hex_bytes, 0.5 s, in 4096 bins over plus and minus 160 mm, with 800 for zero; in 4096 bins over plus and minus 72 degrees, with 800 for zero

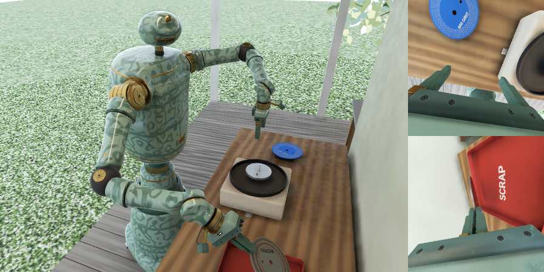R 131 690 557, 78 59 -21, -57 81 17, 3. L 265 663 1207, 0 100 0, -37 0 -93, 110. Base. Camera 837, 0 50 87, 100 0 0

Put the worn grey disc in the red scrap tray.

8D98218497E384481DFFF800800800800800800000800800800
